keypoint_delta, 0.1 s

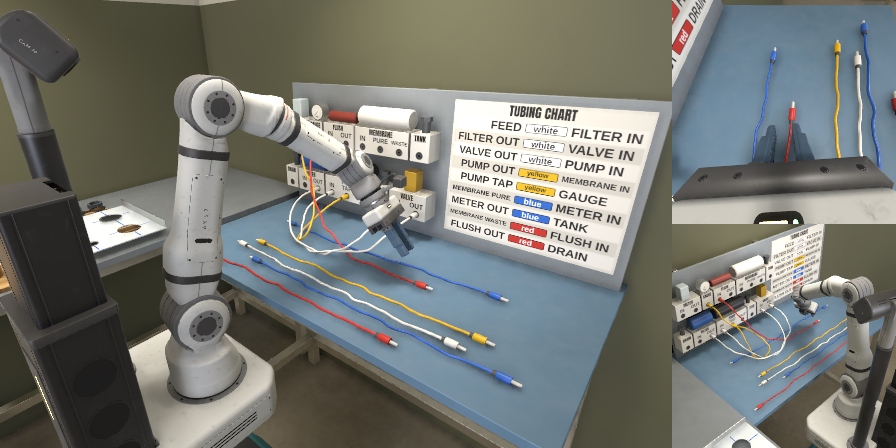R 155 444 863, 52 80 -29, -50 1 -86, 22. Camera 531, -1 40 92, 100 2 0

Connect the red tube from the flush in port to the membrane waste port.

R523525483496499484488499489
